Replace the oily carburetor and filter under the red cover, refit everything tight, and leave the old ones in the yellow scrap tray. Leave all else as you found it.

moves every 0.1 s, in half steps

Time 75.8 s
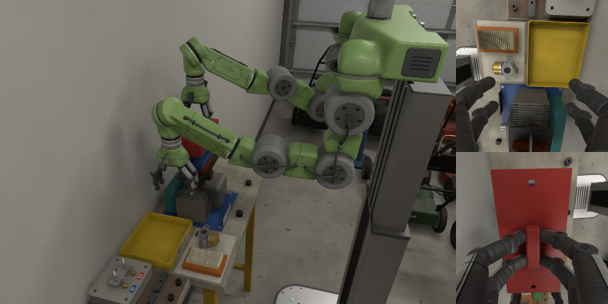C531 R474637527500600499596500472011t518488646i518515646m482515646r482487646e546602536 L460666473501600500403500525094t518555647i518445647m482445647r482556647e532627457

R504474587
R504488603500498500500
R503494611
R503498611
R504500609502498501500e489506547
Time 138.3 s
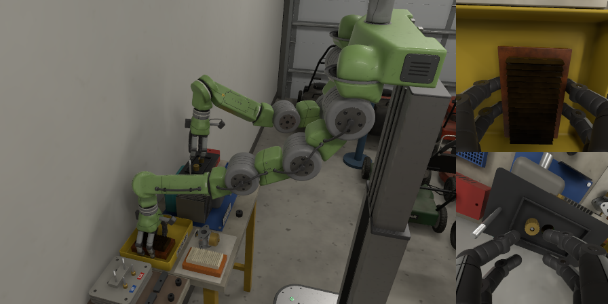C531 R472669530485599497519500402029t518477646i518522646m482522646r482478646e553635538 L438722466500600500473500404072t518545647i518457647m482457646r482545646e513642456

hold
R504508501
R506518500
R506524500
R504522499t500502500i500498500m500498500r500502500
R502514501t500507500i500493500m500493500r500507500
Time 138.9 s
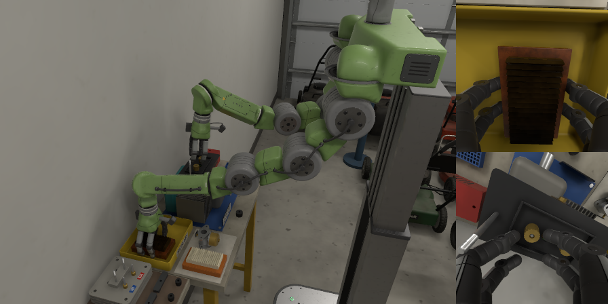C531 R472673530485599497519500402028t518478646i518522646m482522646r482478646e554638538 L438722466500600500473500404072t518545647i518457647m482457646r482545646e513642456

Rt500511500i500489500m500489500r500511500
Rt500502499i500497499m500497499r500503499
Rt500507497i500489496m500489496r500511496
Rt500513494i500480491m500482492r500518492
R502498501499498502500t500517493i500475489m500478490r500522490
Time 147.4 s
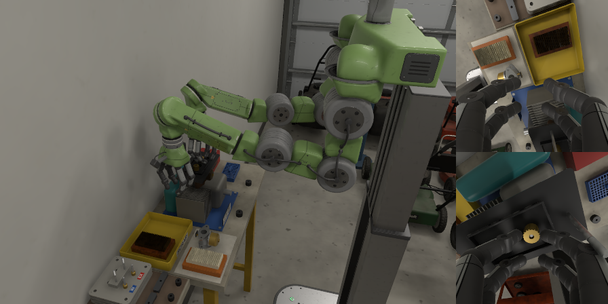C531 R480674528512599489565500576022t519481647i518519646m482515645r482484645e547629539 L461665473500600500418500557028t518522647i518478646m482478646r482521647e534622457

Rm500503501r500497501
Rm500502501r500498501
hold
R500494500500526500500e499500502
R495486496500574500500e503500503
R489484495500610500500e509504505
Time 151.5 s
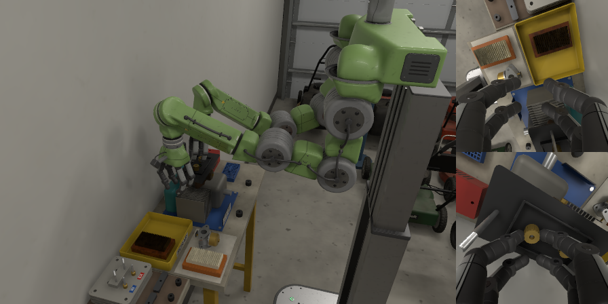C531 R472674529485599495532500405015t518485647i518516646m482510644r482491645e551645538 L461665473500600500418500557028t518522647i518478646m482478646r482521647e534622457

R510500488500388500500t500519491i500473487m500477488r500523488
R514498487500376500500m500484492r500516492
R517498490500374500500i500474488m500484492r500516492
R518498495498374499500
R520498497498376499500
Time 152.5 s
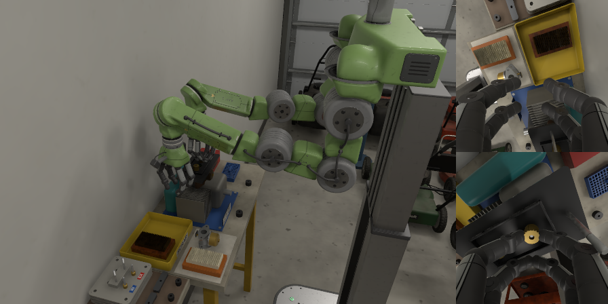C531 R479674528512599489567500574014t518485646i518515646m482506643r482495643e548626539 L461665473500600500418500557028t518522647i518478646m482478646r482521647e534622457

R502494501499512502500t500499500i500501500m500501500r500499500
R497486495500572500500t500498500i500501500m500501500r500499500
R491484493500610500500t500498499i500501499m500502499r500498499e509522507
R487490496500624500500t500499499i500502499m500502500r500498500
R486496498500626500500m500505501r500495501
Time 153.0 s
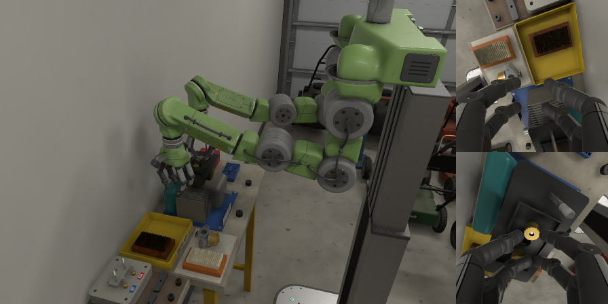C531 R477671527503599484598500519019t518482646i518517646m482508643r482492643e550630540 L461665473500600500418500557028t518522647i518478646m482478646r482521647e534622457

R487500501500626500500i500501500m500507502r500492502
R488498505500626500500t500499501i500501501m500508503r500492503 L502498501
R489500509500626500500m500506502r500493502
R493504510500626500500t500504500i500496500m500499502r500501502
R494512513498626499500t500505500i500495500
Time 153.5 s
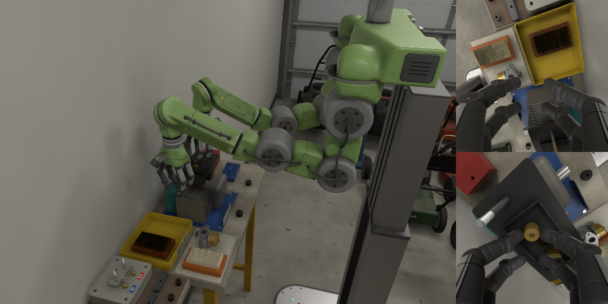C531 R473672528487599491560500420020t518482647i518518647m482517646r482483646e552641539 L461665473500600500418500557028t518522647i518478646m482478646r482521647e534622457

R497512512498598499500t500505500i500495500
R500506506500550500500t500501500i500499500m500499500r500501500
R504502499500488500500t500507497i500489496m500491496r500509496
R507502491500428500500t500513494i500480491m500482491r500519491
R510500488500390500500t500518491i500474487m500477488r500523488
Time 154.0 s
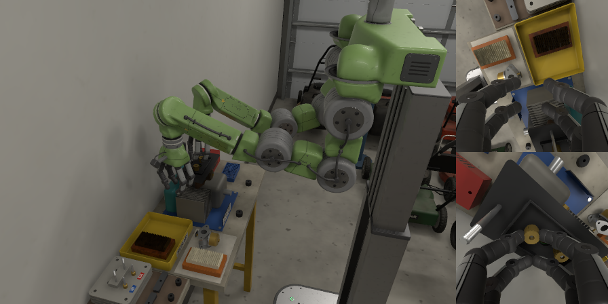C531 R472674529487599492551500414013t518486646i518515646m482506643r482494643e552644539 L461665473500600500418500557028t518522647i518478646m482478646r482521647e534622457

R514498487500376500500m500483491r500517491
R515498490500374500500t500518492i500474488m500483492r500517492
R517498492499374502500
R520498497499376502500
R518498501500376500500
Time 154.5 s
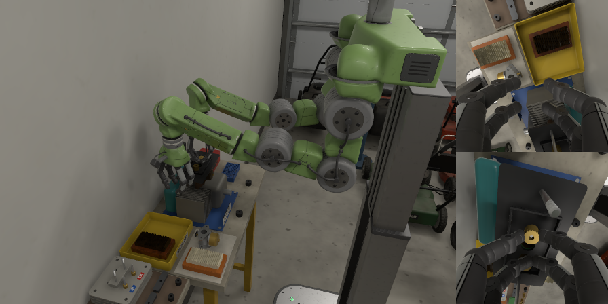C531 R476674527501599484600500507012t518485646i518514646m482505643r482495644e550635540 L461665473500600500418500557028t518522647i518478646m482478646r482521647e534622457

R517498505500374500500
R517498507499374502500
R515498506499402502500t500509497i500487495m500491496r500509496
R509498505500448500500t500499500i500499500m500499500r500501500
Ri500501500m500501500r500499500
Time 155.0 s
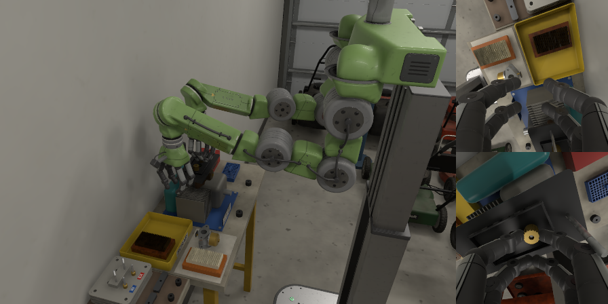C531 R479674528512599490565500576015t518484647i518515647m482507644r482494644e548624539 L461665473500600500418500557028t518522647i518478646m482478646r482521647e534622457

Rt500499500i500501500m500501500r500499500
Rt500499499i500502499m500502499r500498499
Rt500498500i500502500m500502500r500498500
Rt500497500i500503500m500503500r500497500
R502498501500506500500i500502500m500504500r500496500
R497492497500544500500t500499500i500501500m500507502r500493502
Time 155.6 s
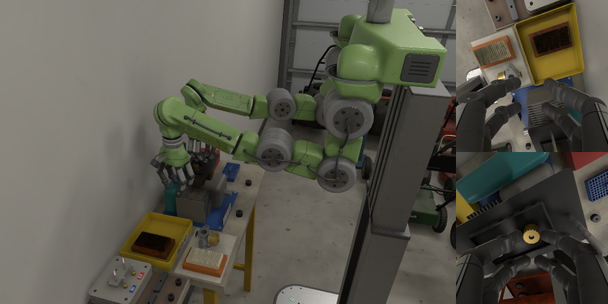C531 R479673528512599489568500573022t518481647i518519646m482511644r482489644e548624539 L461665473500600500418500557028t518522647i518478646m482478646r482521647e534622457

R493484494500592500500m500507502r500492502
R489486495500618500500m500506502
R488492497500624500500m500504501r500496501
R487498501500624500500
R489500503500626500500r500498501e507542498 Le496498501
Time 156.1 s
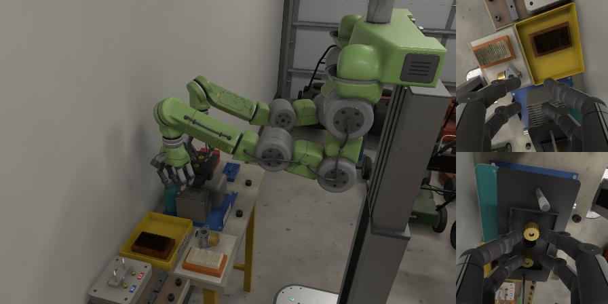C531 R475671527497599485597500477022t518481646i518519646m482518646r482482646e550635540 L461665473500600500418500557028t518522647i518478646m482478646r482521647e534622457

R488500505500626500500
R490500507500626500500t500502500i500498500m500499500r500502500
R492506512500624500500t500505500i500495500m500496501r500505500
R494514515500618500500r500505500
R497512510500580500500t500505500i500495500m500496500r500505500
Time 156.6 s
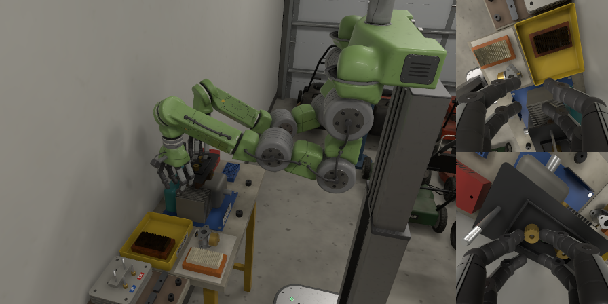C531 R472673530485599496526500404017t518484647i518517647m482515647r482485647e551644538 L461665473500600500418500557028t518522647i518478646m482478646r482521647e534622457

R501504502500530500500t500502499i500496499m500497499r500503499
R505500495500462500500t500509497i500486495m500488495r500512495
R509500490500408500500t500515493i500478489m500480490r500520490
R512498489500382500500t500514494i500480491m500484492r500516492
R513498489500376500500t500515493i500478489m500487493r500513493
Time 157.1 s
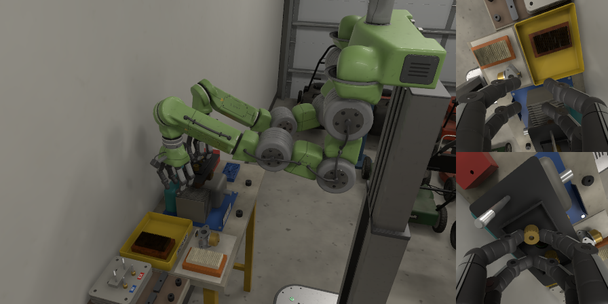C531 R473674528490599489574500433013t518485646i518515646m482506643r482495643e551642539 L461665473500600500418500557028t518522647i518478646m482478646r482521647e534622457

R517498492500374500500t500516492i500476488m500485492r500514492
R518498495498374501500t500517492i500475488m500484492r500515492
R519498499498376501500
R518498503499374502500
R517498505502374501500
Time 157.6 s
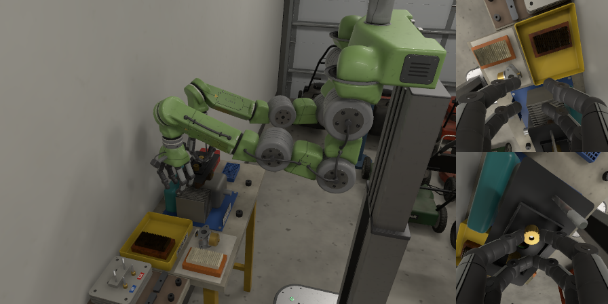C531 R478674527506599485593500538013t518486646i518515646m482506643r482495643e550631540 L461665473500600500418500557028t518522647i518478646m482478646r482521647e534622457

R516498509502380501500t500514494i500480491m500487494r500512494
R510498507500420500500t500505498i500492497m500495498r500505498
R505496504500472500500t500499500i500501500m500501500r500499500
R499490498500538500500i500501500r500499500
R493484494499590502500t500498500i500501500m500502500r500499500
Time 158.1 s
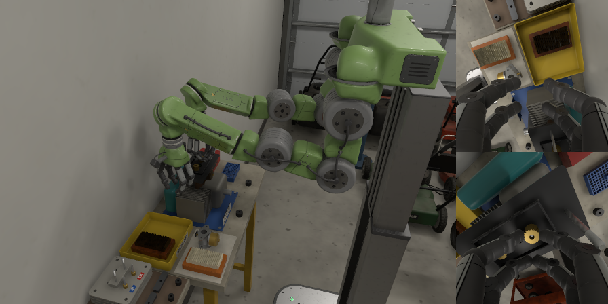C531 R478673527510599488579500561017t519484646i518517647m482508643r482493643e548625539 L461665473500600500418500557028t518522647i518478646m482478646r482521647e534622457

R491486495499618502500t500498500i500501500m500502500r500498500
R488492497500626500500t500497500i500502500m500502500
R488498499499626498500t500499500m500506501r500494501
R487500502498624499500m500507502r500492502
R488500507500624500500m500507502r500492502
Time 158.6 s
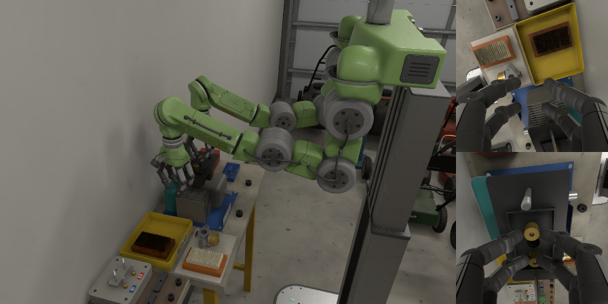C531 R474672527493599485590500456021t519482646i518519647m482514645r482487645e550637540 L461665473500600500418500557028t518522647i518478646m482478646r482521647e534622457

R489500509500626500500t500501500i500498500m500502502r500498502
R493506510500626500500t500504501i500495500m500498502r500501502
R496514513500620500500t500504500m500497501
R499510510500580500500t500505500i500495500m500496500r500504500
R501504502500528500500t500504498i500494498m500495498r500505498
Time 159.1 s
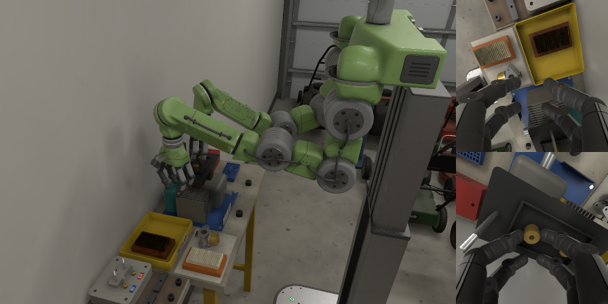C531 R472673530484599497520500402016t518484647i518516647m482513647r482487647e551646538 L461665473500600500418500557028t518522647i518478646m482478646r482521647e534622457

R505502495500462500500t500511495i500484493m500486494r500514494
R507500490500408500500t500517492i500475488m500479489r500521489
R510500488500380500500t500519491i500474487m500480489r500520489
R513498489500376500500t500519492
R517498492500376500500m500483491r500517491
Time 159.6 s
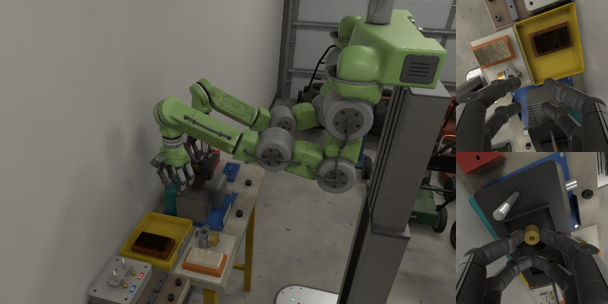C531 R474674527491599487581500442013t519485646i518515646m482505643r482495643e551641539 L461665473500600500418500557028t518522647i518478646m482478646r482521647e534622457

R518498495500374500500
R520498497499374502500
R520498502498374501500
R519498506500374500500
R517498507500380500500t500515494i500479491m500486493r500514493
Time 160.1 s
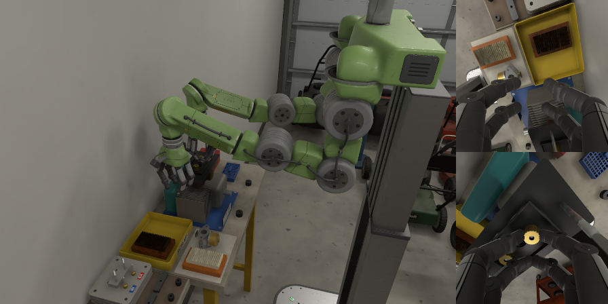C531 R478674527509599487582500557013t519485646i518515646m482505643r482495643e549629540 L461665473500600500418500557028t518522647i518478646m482478646r482521647e534622457

R513498506500418500500t500506498i500492497m500495498r500505498
R505498504500472500500t500499500i500501500m500501500r500499500
R499492498500538500500t500499500m500501500r500499500
R493484494500592500500t500498500i500501500m500501500r500499500e505520505 Le496498501
R491486495500620500500t500498500i500501500m500502500r500498500
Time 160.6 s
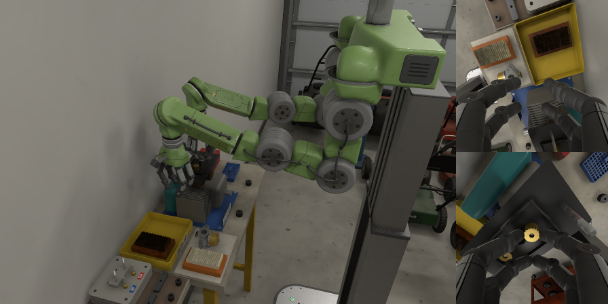C531 R478672527507599486591500542018t519483647i518517647m482507644r482492644e549627540 L461665473500600500418500557028t518522647i518478646m482478646r482521647e534622457

R488492497500626500500t500497500i500502500m500503500r500497500
R487498501500626500500t500499500m500507501r500494501
R487498502500624500500i500501500m500508502r500492502
R488498505500626500500t499500500m500508502r500493502e507532496 Le496498501
R490500507500626500500t499503500i500497500m500502502r500498502
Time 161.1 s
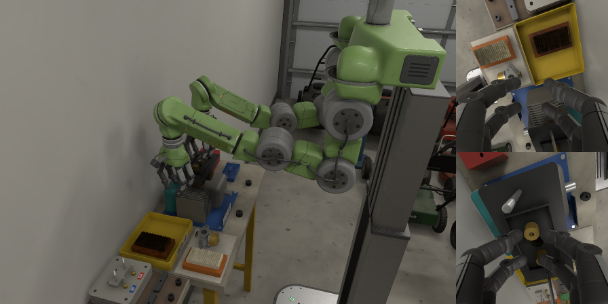C531 R473671527490599488578500437022t519481647i518519647m482516646r482484646e551638540 L461665473500600500418500557028t518522647i518478646m482478646r482521647e534621457

R492508512500624500500t499506500i500495500m500498501r500502501
R496514513500620500500i500495500
R499512510500582500500t500500499i500499500m500495500r500504500
R501504502500528500500t500506497i500490496m500493497r500507497
R504502495500462500500t500514494i500481492m500484493r500516493
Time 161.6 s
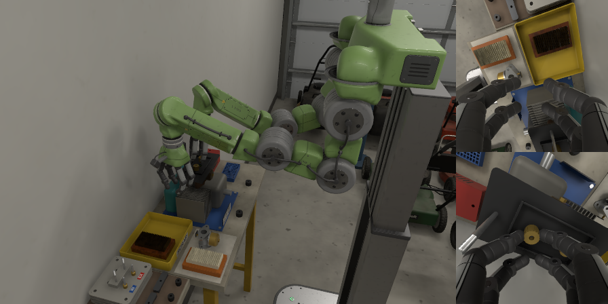C531 R472673530485599497523500403014t518485646i518515646m482510645r482490645e552644538 L461665473500600500418500557028t518522647i518478646m482478646r482521647e534621457

R507500490500408500500t500515494i500480491m500484492r500516492
R512498489500380500500t500512496i500485494m500493497r500508497
R513498489500374500500t500513495i500482493m500492496r500509496
R517498492498374499500t500515494i500480491m500489495r500511495
R518498495498376499500t500516493i500477489m500487493r500514493
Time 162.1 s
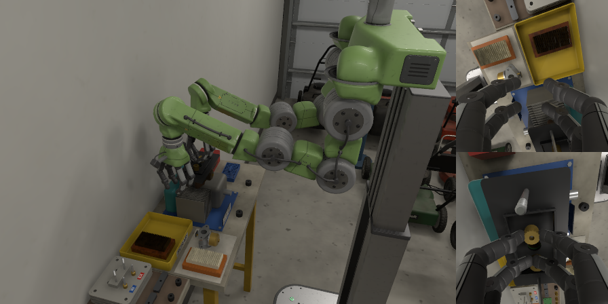C531 R475674527495599486592500462013t518486646i518515646m482506643r482494643e551638540 L461665473500600500418500557028t518522647i518478646m482478646r482521647e534621457

R519498499499376502500t500518491i500475487m500484491r500516491
R518498501499374502500
R519498506499374502500t500518492m500485492
R517498507500380500500t500514494i500480491m500488494r500512494
R513498506500420500500t500505498i500492497m500495498r500505498
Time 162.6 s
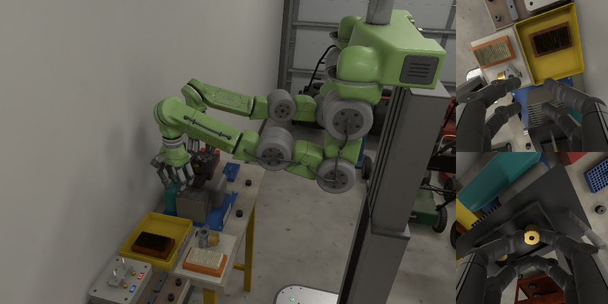C531 R479673528511599489570500571013t518486646i518515646m482506643r482495643e549625539 L461665473500600500418500557028t518522647i518478646m482478646r482521647e534621457

R507498504500466500500t500499500i500501500m500501500r500499500
Rt500499500i500501500m500501500r500499500
Rt500499500i500501500m500501500r500498500
Rt500498500i500502500m500502500r500498500
Rt500497500i500503500m500503500r500498500
Ri500502500r500498500
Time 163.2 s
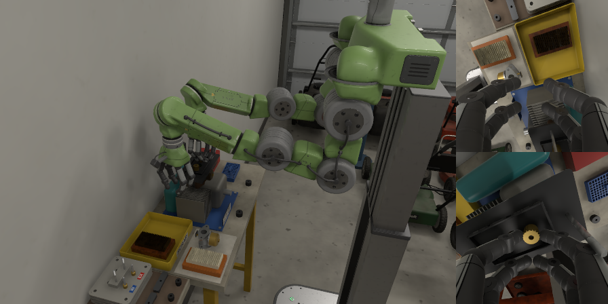C531 R479673528512599490565500576020t518482647i518518646m482509644r482492644e548623539 L461665473500600500418500557028t518522647i518478646m482478646r482521647e534621457

R502498501500504500500t500499500m500505501r500495501
R497490497500544500500m500506502r500493502
R491484493500592500500m500507502r500493502
R490486493500620500500r500494502
R489494495500624500500m500504501
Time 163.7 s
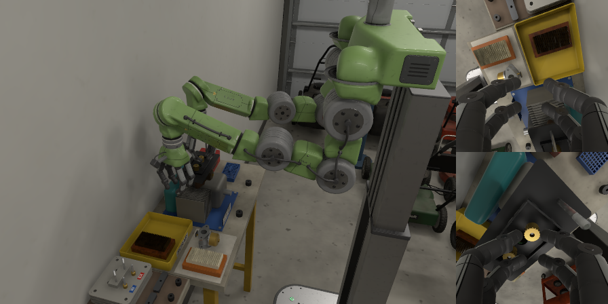C531 R477671527505599485595500532022t518481647i518519647m482516645r482484646e549629540 L461665473500600500418500557028t518522647i518478646m482478646r482521647e534621457

R487498501500626500500r500497501
R489500503500626500500m500502501
R488498507500624500500
R489498509500624500500t500502500i500498500m500499500r500502500
R492506512500626500500t500505500i500495500m500495500r500505500
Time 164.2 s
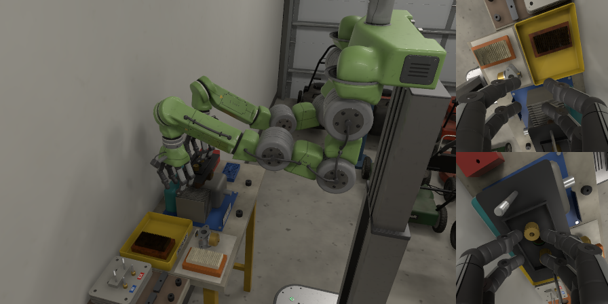C531 R473671528489599489571500429021t518481647i518518647m482519646r482481647e551641539 L461665473500600500418500557028t518522647i518478646m482478646r482521647e534621457

R496514513500620500500t500505500e504522493
R499512510500580500500t500505500i500498500m500496500r500505500
R501504502500528500500t500500499i500500499m500495500r500504500
R505502495500464500500t500507497i500489496m500492497r500508497
R507500490500410500500t500513494i500480491m500484492r500516492
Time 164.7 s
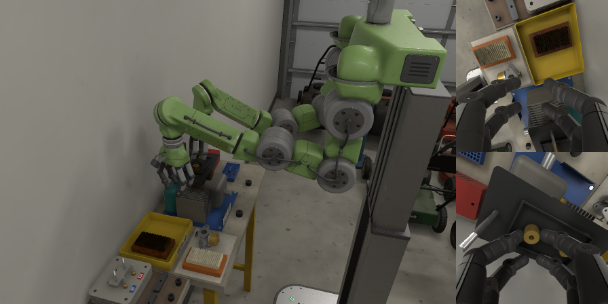C531 R472673529485599495530500405016t518484646i518516646m482511646r482489646e552644538 L461665473500600500418500557028t518522647i518478646m482478646r482521647e534621457

R510500488500382500500t500520492i500473488m500478488r500522488
R513498489500376500500i500474488m500483491
R517498492500376500500t500518492
R516498494498382501500
R513498498498420501500
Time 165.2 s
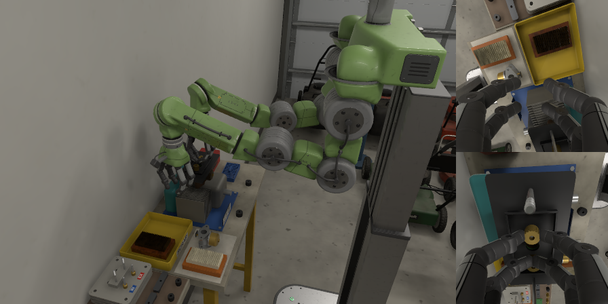C531 R475674527496599485596500471013t518486646i518515646m482505643r482495643e551636540 L461665473500600500418500557028t518522647i518478646m482478646r482521647e534621457

hold
R504498499500494500500
hold
hold
hold
R502494501
